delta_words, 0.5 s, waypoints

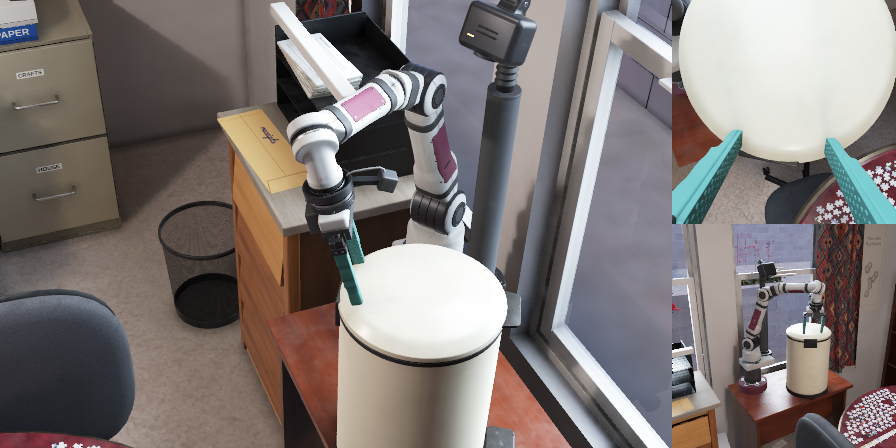R 42 934 1079, 26 97 -1, -5 0 -100, 80. Camera 1224, 1 61 79, 100 -1 0

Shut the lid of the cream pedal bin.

R right 32 down 11 away 8 cw 3
